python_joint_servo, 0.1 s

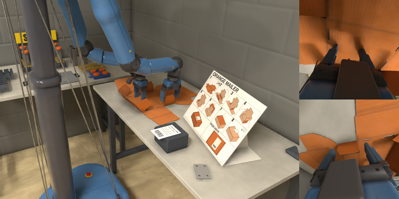R joints -8 17 67 10 -83 97, 524 -114 58, 0 18 -98, -100 0 0, 93. L joints -27 6 75 0 -81 27, 419 41 15, 0 0 -100, 0 -100 0, 70. Torso joints 818. Base. Camera -344 -1199 725, 50 74 -44, 84 -55 3
right.servo_j([-0.137, 0.290, 1.178, 0.177, -1.449, 1.690])
right.gripper.move(0.093)
left.servo_j([-0.474, 0.106, 1.300, 0.000, -1.405, 0.470])
left.gripper.move(0.070)
torso.move(0.818)
base.move(0.000, 0.000, 0.000)

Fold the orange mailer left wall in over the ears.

right.servo_j([-0.137, 0.292, 1.143, 0.177, -1.416, 1.686])
left.servo_j([-0.471, 0.113, 1.252, 0.003, -1.365, 0.466])
torso.move(0.817)
